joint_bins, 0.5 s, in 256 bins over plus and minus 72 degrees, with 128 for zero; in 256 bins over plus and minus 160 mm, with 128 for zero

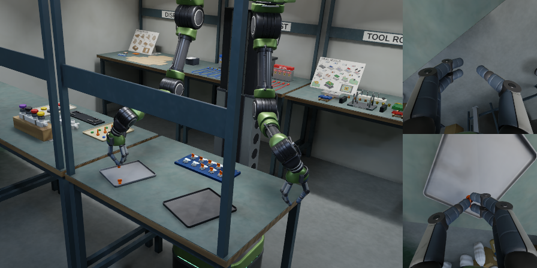R joints -4 17 69 -33 -76 -100, 588 -223 898, -1 11 -99, -36 93 11, 0, tips 0 -7 145, 12 9 147, -12 7 147. L joints 42 14 74 -40 -93 -83, 379 579 912, 0 0 -100, -75 66 0, 24, tips 0 21 145, 12 -20 147, -12 -20 146. Torso joints 800. Base. Camera 1707 1076 1727, -75 -55 -37, -60 80 4

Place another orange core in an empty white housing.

110 94 167 139 143 104 0 128 128 128 128 128 128 128 128 128 128 128 127 128 128 128 48 128 128 128 128 128 128 128 128 128 128 128 128 128
